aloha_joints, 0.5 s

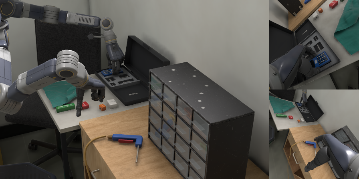R joints 78 72 -40 65 85 -111 -64, 407 -523 225, 0 0 -100, 67 74 0, 96, tips 15 -12 123, 23 106 124, 6 106 125, -10 40 66, -22 39 60. L joints 34 68 -82 53 94 -67 -62, 588 181 8, -3 13 -99, -27 95 13, 40, tips 15 -18 124, 24 -73 125, 6 -73 125, -10 -43 56, -22 -42 51. Torso joints 553. Base. Camera 314 -1838 996, 17 86 -48, 98 -19 0
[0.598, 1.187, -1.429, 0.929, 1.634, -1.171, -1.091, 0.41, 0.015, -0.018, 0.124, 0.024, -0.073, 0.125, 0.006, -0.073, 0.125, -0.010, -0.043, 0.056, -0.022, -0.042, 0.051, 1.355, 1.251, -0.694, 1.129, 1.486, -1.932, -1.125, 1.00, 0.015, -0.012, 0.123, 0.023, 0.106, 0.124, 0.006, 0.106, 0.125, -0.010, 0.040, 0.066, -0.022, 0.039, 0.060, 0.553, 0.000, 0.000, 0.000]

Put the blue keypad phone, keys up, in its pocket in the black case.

[0.595, 1.189, -1.427, 0.929, 1.634, -1.173, -1.088, 0.51, 0.015, -0.013, 0.125, 0.024, -0.078, 0.125, 0.006, -0.079, 0.126, -0.010, -0.044, 0.056, -0.021, -0.041, 0.052, 1.355, 1.251, -0.694, 1.129, 1.486, -1.932, -1.125, 1.00, 0.015, -0.012, 0.123, 0.023, 0.106, 0.124, 0.005, 0.106, 0.125, -0.010, 0.040, 0.066, -0.021, 0.039, 0.060, 0.553, 0.000, 0.000, 0.000]
